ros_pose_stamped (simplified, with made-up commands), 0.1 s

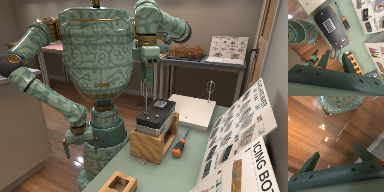R 387 -140 717, 0 0 -100, 0 100 0, 110. L 545 115 1088, 0 0 -100, 100 3 0, 40. Base. Camera 1118 -67 1283, -88 27 -38, 29 96 0
right_pose: {position: {x: 0.3866, y: -0.1400, z: 0.7171}, orientation: {x: 0.000, y: -1.000, z: -0.001, w: 0.001}}
right_gripper: {position: 0.1100}
left_pose: {position: {x: 0.5448, y: 0.1152, z: 1.0876}, orientation: {x: 0.695, y: 0.719, z: 0.002, w: 0.000}}
left_gripper: {position: 0.0403}
base: {forward: 0.0000, left: 0.0000, turn_left: 0.000}

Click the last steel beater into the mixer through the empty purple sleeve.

right_pose: {position: {x: 0.3865, y: -0.1398, z: 0.7171}, orientation: {x: 0.000, y: -1.000, z: -0.001, w: 0.000}}
left_pose: {position: {x: 0.5437, y: 0.1176, z: 1.1140}, orientation: {x: 0.695, y: 0.719, z: 0.001, w: 0.000}}
base: {forward: -0.0001, left: 0.0000, turn_left: 0.000}
